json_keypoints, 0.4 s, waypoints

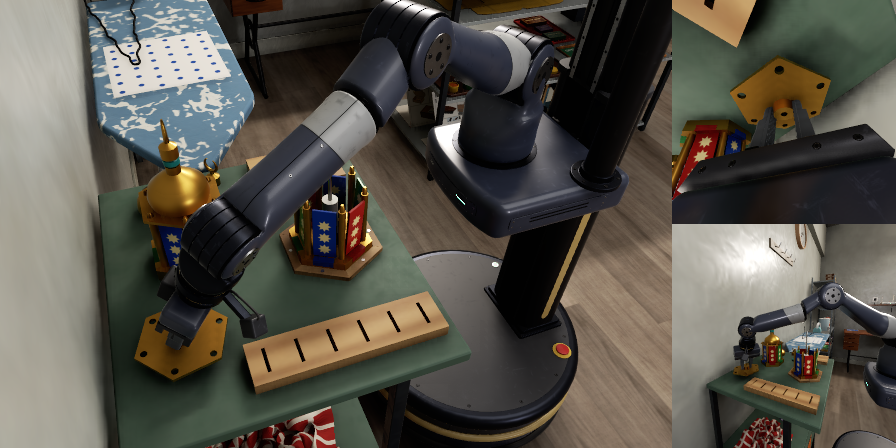R 710 245 47, 33 -24 -91, 60 80 0, 26. Base. Camera 671 752 683, -25 -68 -68, -94 34 0
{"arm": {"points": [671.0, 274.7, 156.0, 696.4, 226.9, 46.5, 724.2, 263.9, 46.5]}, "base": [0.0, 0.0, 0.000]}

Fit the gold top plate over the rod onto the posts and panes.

{"arm": {"points": [630.5, 252.0, 312.2, 667.5, 218.2, 202.7, 677.9, 235.6, 202.7]}, "base": [0.0, 0.2, 0.000]}
